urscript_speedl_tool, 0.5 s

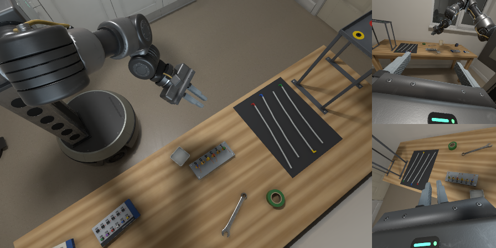R 40 579 311, 74 62 -25, -46 21 -86, 14. L -254 518 933, 41 7 -91, -91 10 -40, 110. Camera 1567, -1 93 38, 100 1 0

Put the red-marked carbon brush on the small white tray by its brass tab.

speedl(in_tool([-0.048, 0.048, 0.112, -0.48, -0.19, 0.48]), a=5) # right
rq_move(222) # right
speedl(in_tool([0.000, 0.000, 0.000, 0.00, 0.00, 0.00]), a=5) # left
rq_move(0) # left
